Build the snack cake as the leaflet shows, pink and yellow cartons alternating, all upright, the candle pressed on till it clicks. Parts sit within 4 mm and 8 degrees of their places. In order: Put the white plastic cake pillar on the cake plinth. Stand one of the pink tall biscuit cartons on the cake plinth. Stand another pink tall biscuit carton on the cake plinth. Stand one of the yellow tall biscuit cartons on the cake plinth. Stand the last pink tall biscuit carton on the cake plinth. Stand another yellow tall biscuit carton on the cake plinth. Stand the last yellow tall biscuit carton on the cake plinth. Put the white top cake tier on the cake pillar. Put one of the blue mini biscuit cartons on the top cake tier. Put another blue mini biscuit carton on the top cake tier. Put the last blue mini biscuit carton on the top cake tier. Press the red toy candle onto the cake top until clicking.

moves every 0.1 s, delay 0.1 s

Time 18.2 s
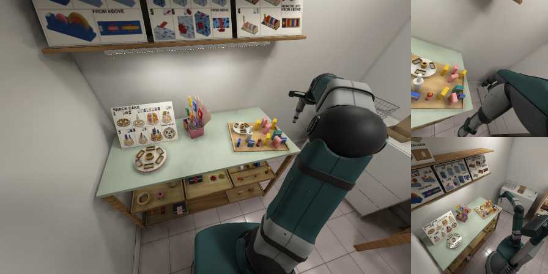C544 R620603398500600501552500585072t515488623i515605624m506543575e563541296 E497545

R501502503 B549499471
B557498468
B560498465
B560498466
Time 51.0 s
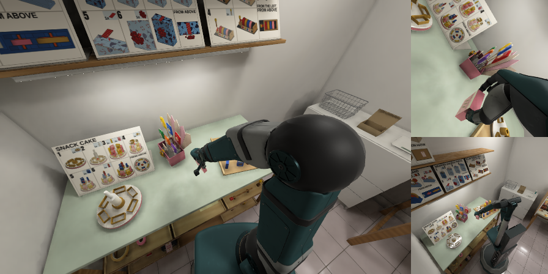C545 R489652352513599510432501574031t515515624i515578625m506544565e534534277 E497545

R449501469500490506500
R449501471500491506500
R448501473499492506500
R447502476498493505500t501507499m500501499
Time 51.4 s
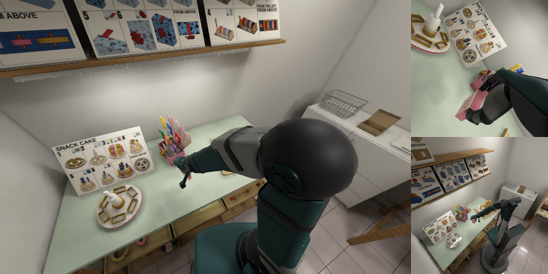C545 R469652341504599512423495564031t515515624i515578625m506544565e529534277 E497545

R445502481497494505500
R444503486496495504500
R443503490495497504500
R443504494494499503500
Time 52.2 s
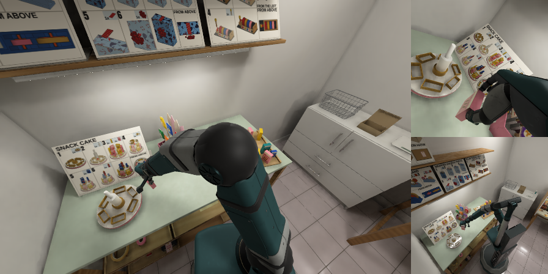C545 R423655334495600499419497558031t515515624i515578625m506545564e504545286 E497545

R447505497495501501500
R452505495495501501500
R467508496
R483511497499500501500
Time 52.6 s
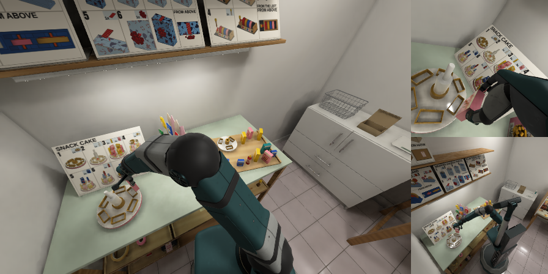C545 R402657333495599491419501559031t515515624i515578625m506545564e493554289 E497545

R493508499
R498503499
hold
hold
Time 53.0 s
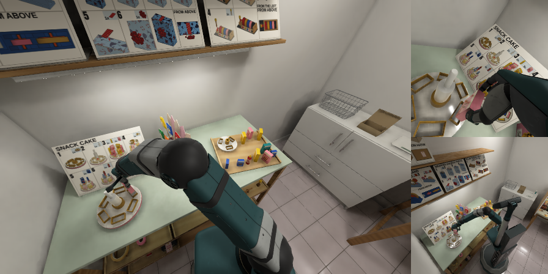C545 R399660332494599491419501559031t515515624i515578625m506545564e491556289 E497545

hold
R500504500
R500507499
R499509499
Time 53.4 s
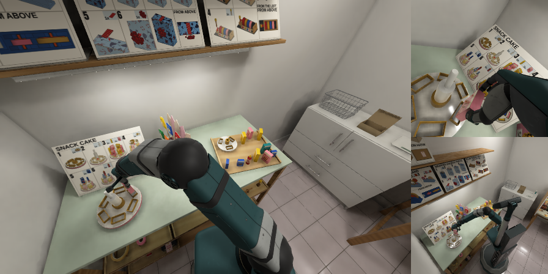C545 R399661332494599491419501559031t515515624i515578625m506545564e490556290 E497545

R499508499
R500509500
R500509500
R500508500
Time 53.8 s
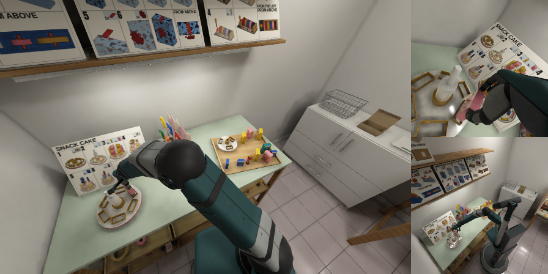C545 R399665332494599491419501559031t515515624i515578625m506545564e489558291 E497545

R500508500
R500508500
R500508500
hold
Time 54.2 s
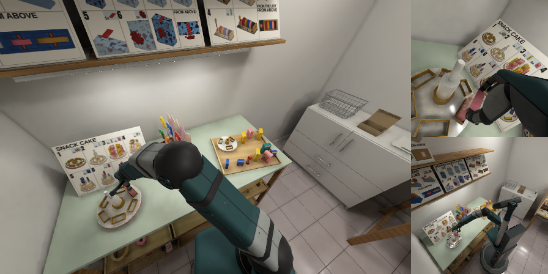C545 R399669332494599491419501559031t515515624i515578625m506545564e487560291 E497545

hold
hold
R501500500
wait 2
R500499500t501505500i500495500
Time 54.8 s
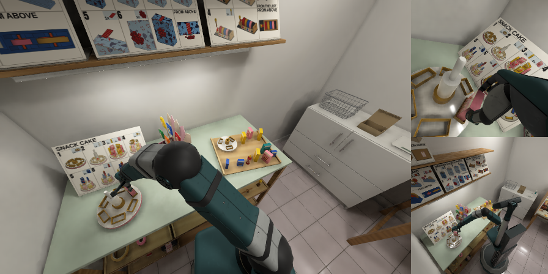C545 R399669332494599491419500559031t515515624i515578625m506545564e487560291 E497545

Rt500502500i500498500
R500498500t500499500i500501500
R500496500t500497500i500503500
R500488499t500495500i500505500
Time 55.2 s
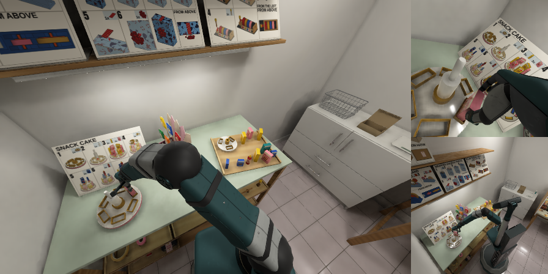C545 R399669332494599491419500559034t515514624i515580625m506545564e487560291 E497545

R502476500t500492500i500508500m500499504
R509464501499502500500t500494500i500506500m500499507
R516454503499503500500m500499507
R521451504500503500500m500500505
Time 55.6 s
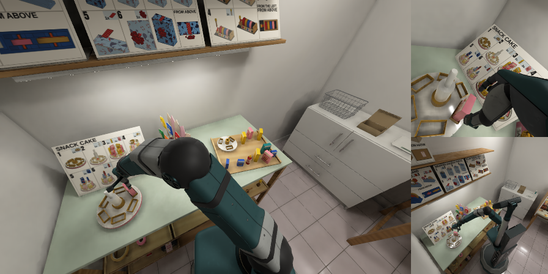C545 R402654332493599490421501561044t515507624i515587625m506543571e495552288 E497545

R523450504500503500500m500500503
R523451504500503500500
R524451504499503500500m500500501
R525452505499504500500
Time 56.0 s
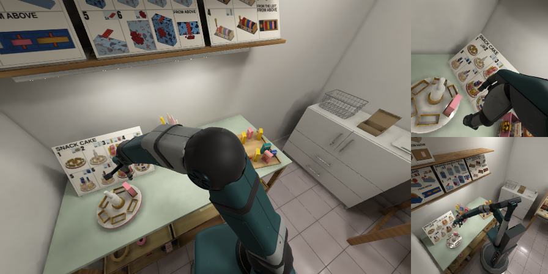C545 R412633334492599491424500565044t515506624i515587625m506543574e508542282 E497545

R526453508499505500500
R528456514499506500500
R531461520499508500500
R534466526499510501500
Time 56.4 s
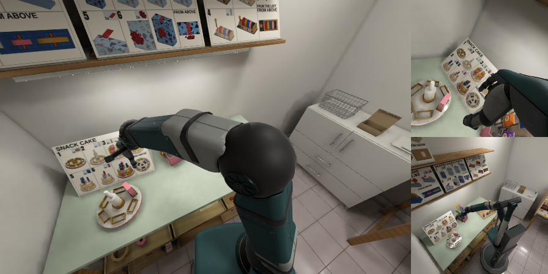C545 R424615339490599490430500572044t515506624i515587625m506543574e521536277 E497545

R536471530499511501500
R538476533499512501500
R539479534499512501500
R541483535499513501500
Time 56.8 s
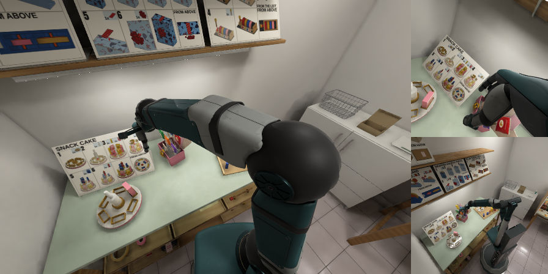C545 R439604352486599491444500583044t515506624i515587625m506543574e529534275 E497545

R543486536499514502500
R544488535500514502500
R545490534500514501500
R547492533500514501500
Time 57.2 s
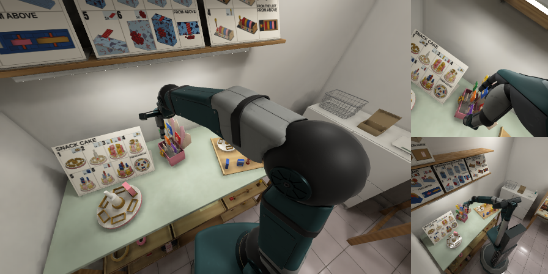C545 R456598366481598493462499592044t515506624i515587625m506543574e533533274 E497545

R548494532500514501500
R550495530500514502500
R551496529500515502500
R552497527500515502500
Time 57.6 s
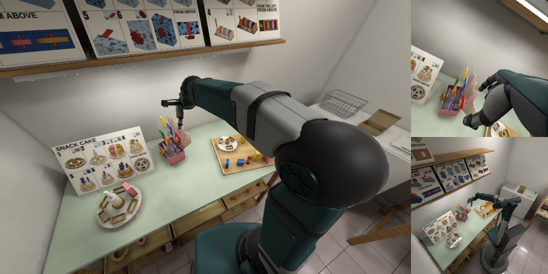C545 R476595378477597497482499598044t515506624i515587625m506543574e537533274 E497545

R553499525500514501500
R554500523500514501500
R554500521500515502500
R555501519500515502500
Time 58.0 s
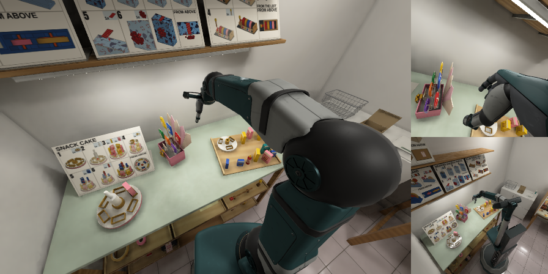C545 R497595387474596502503499600044t515506624i515587625m506543574e539533274 E497545

R556501517501514502500
R557502514501514501500
R558503512501514501500
R558504509501515502500
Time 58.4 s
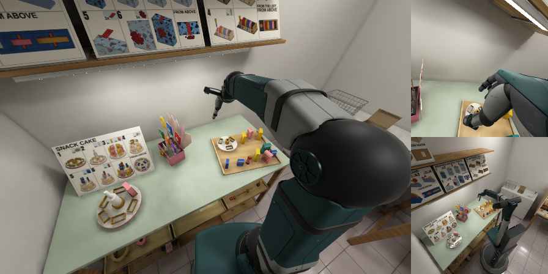C545 R519595394472596508524499597044t515506624i515587625m506543574e541533274 E497545

R558505507500515502500
R558506504501514502500
R558508502501514501500
R558510499501514501500
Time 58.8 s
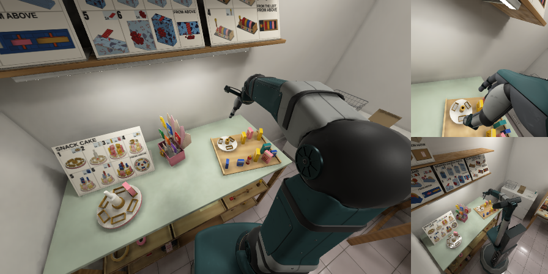C545 R542598396471595515544499590044t515506624i515587625m506543574e544533274 E497545

R557511497501514502500
R556514494501514502500
R556516492501514501500
R555519490501514501500
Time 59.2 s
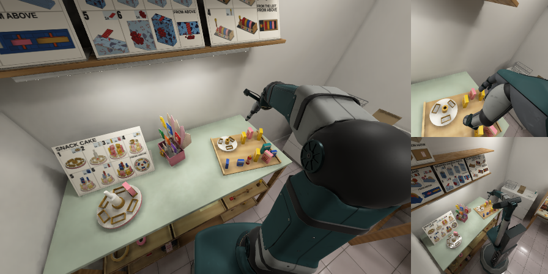C545 R565603394472593522562500579044t515506624i515587625m506543574e546533274 E497545

R552523488501513501500
R549528487501512501500
R545533487502512501500
R539540487501510501500
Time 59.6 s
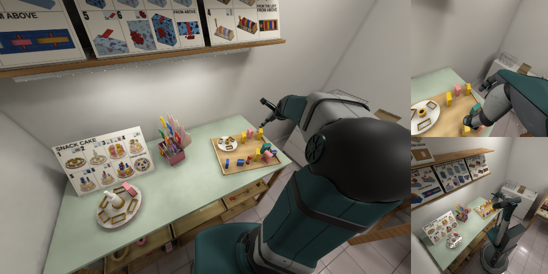C545 R584614389474592529575500566044t515506624i515587625m506543574e549533276 E497545

R532545488501508500500
R525549491501506500500
R519552492500505500500
R515553493500504500500
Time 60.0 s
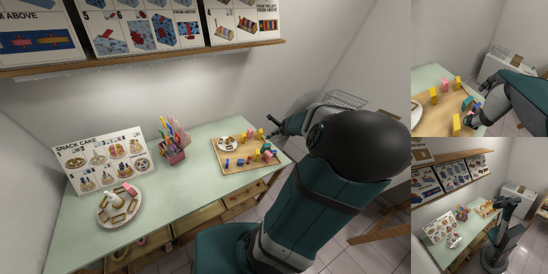C545 R595634386476592532581501559044t515506624i515587625m506543574e554536285 E497545

R514552493501503500500
R513550493501503500500
R512545494500503500500
R507527497500502500500
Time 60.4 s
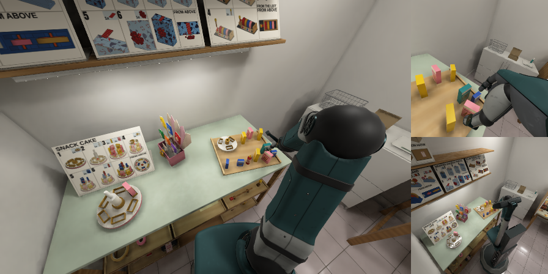C545 R600655383478592533584500555044t515506624i515587625m506543574e562542297 E497545

R503509498
hold
hold
hold
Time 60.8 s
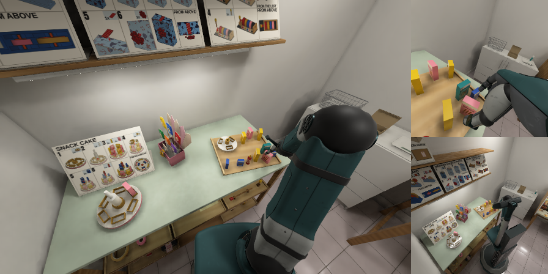C545 R601658383478591534584500554044t515506624i515587625m506543574e563543298 E497545

hold
R501509500
R502517500
R502513500
